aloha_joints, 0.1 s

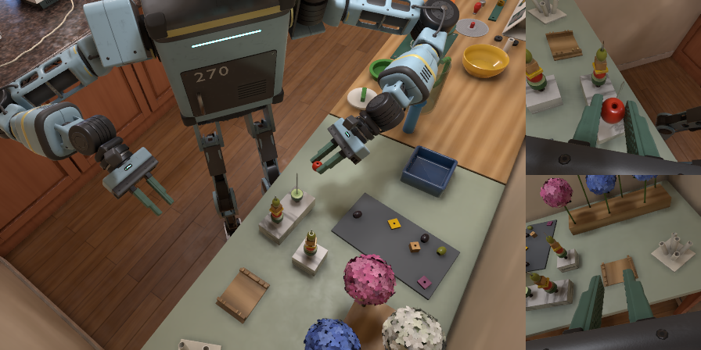R joints 52 77 -36 138 -120 47 28, 449 -242 291, 67 46 -58, 57 -82 0, 24. L joints 85 68 -88 121 119 -35 121, 390 149 195, 8 -83 -55, -100 -8 -2, 25. Torso joints 476. Base. Camera 941 -107 972, -59 11 -80, 28 96 -7
[1.476, 1.188, -1.530, 2.117, 2.078, -0.614, 2.106, 0.23, 0.901, 1.336, -0.622, 2.404, -2.101, 0.825, 0.491, 0.22, 0.476, 0.000, 0.000, 0.000]

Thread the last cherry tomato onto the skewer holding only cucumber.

[1.495, 1.181, -1.535, 2.137, 2.058, -0.642, 2.146, 0.21, 0.901, 1.336, -0.621, 2.405, -2.101, 0.825, 0.492, 0.22, 0.476, 0.000, 0.000, 0.000]
